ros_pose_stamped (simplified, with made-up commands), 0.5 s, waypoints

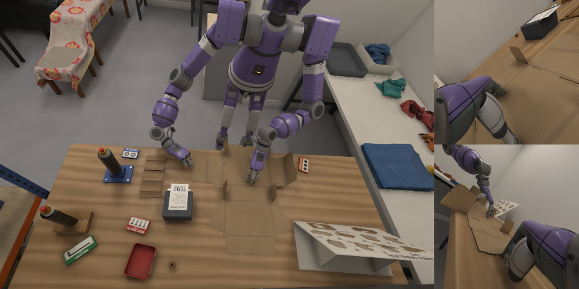R 474 -277 10, 29 46 -84, 43 72 55, 0, tips 21 44 80, 18 44 123, 6 43 75, -10 40 66. L 462 35 15, 3 0 -100, -99 13 -3, 96, tips 15 13 122, 21 -105 125, 4 -107 125, -12 -107 122. Base. Camera 922 -209 937, -54 5 -84, -9 99 12
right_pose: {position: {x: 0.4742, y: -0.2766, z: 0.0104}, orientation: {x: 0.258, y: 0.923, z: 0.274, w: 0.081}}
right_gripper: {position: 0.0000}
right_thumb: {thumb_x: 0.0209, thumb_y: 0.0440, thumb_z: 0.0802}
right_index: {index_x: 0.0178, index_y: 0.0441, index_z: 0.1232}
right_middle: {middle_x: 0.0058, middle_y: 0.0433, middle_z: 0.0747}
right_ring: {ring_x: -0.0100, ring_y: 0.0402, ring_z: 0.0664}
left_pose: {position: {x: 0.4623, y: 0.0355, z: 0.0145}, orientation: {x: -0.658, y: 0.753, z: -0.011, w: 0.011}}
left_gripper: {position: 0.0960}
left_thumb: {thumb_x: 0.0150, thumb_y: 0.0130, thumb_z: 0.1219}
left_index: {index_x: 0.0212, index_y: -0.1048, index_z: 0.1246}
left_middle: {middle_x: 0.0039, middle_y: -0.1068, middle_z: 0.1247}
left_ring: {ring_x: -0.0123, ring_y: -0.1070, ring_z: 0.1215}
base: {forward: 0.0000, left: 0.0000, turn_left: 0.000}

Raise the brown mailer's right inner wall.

right_pose: {position: {x: 0.4724, y: -0.2605, z: 0.0363}, orientation: {x: 0.256, y: 0.924, z: 0.274, w: 0.075}}
right_thumb: {thumb_x: 0.0207, thumb_y: 0.0447, thumb_z: 0.0806}
right_index: {index_x: 0.0165, index_y: 0.0506, index_z: 0.1253}
right_middle: {middle_x: 0.0058, middle_y: 0.0432, middle_z: 0.0749}
right_ring: {ring_x: -0.0100, ring_y: 0.0402, ring_z: 0.0663}
left_pose: {position: {x: 0.4562, y: 0.0357, z: -0.0051}, orientation: {x: -0.657, y: 0.754, z: -0.003, w: 0.004}}
left_gripper: {position: 0.0884}
left_thumb: {thumb_x: 0.0199, thumb_y: 0.0072, thumb_z: 0.1236}
left_index: {index_x: 0.0217, index_y: -0.1064, index_z: 0.1237}
left_middle: {middle_x: 0.0060, middle_y: -0.0993, middle_z: 0.1274}
left_ring: {ring_x: -0.0122, ring_y: -0.1064, ring_z: 0.1217}
base: {forward: -0.0003, left: 0.0000, turn_left: 0.000}
